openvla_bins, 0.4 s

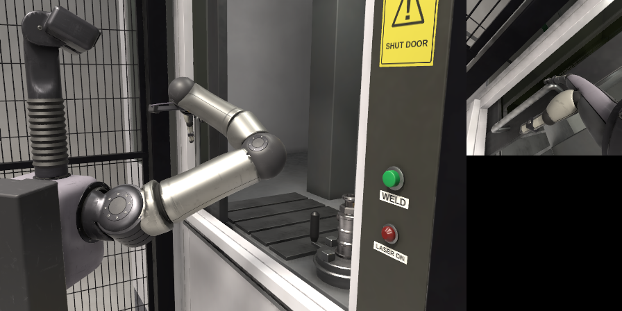R -106 -75 1168, 5 78 63, 16 -63 76, 81, tips 13 -10 103, 22 92 103, 7 95 103, -9 34 55. Camera 1417, 0 -98 -19

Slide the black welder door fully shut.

157 142 67 134 170 134 227 128 128 128 127 126 128 127 125 129 128 128 128
